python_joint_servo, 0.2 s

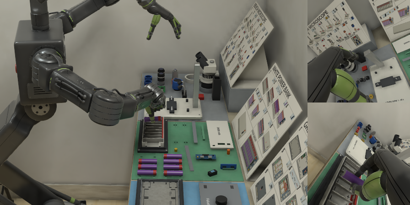R joints 83 61 -100 115 110 -31 -46, 417 -116 855, 14 23 -96, 15 96 25, 7, tips 15 30 124, 16 58 125, 7 45 63, -10 43 56, -22 42 51. L joints 113 28 -80 101 78 -95 71, 490 67 1117, 0 0 -100, -100 0 0, 96, tips 15 12 123, 21 -106 124, 4 -106 125, -13 -107 122, -28 -104 102. Torso joints 355. Base. Camera 112 -1842 1743, 16 89 -43, 98 -17 1
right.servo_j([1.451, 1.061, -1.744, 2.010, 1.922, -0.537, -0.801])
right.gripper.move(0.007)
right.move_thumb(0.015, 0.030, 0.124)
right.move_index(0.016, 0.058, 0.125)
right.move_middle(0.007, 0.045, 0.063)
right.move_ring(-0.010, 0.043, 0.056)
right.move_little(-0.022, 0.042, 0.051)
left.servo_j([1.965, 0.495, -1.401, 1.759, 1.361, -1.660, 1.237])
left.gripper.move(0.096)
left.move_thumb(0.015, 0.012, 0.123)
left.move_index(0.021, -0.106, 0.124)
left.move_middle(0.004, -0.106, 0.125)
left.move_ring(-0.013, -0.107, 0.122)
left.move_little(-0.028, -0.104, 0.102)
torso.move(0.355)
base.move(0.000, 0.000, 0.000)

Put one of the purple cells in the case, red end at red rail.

right.servo_j([1.444, 0.953, -1.770, 1.983, 1.866, -0.419, -0.736])
right.gripper.move(0.000)
right.move_thumb(0.016, 0.041, 0.121)
right.move_index(0.018, 0.047, 0.122)
right.move_ring(-0.011, 0.044, 0.055)
left.servo_j([1.967, 0.494, -1.400, 1.757, 1.363, -1.661, 1.236])
torso.move(0.354)
